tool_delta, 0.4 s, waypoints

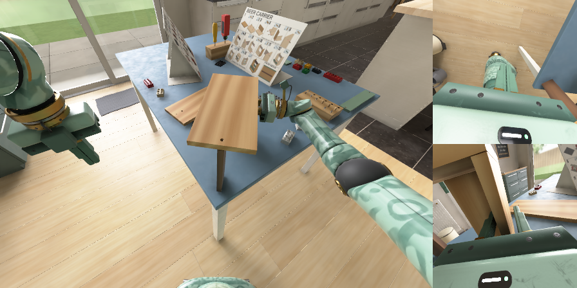R 87 361 487, -98 0 17, 17 2 98, 37. L -281 301 211, 1 100 0, 86 -1 51, 0. Base. Head 0 50. Camera 481, 0 77 64, 100 0 0

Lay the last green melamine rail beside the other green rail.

R534499453499451501500 L500500500500500500505 B500500500
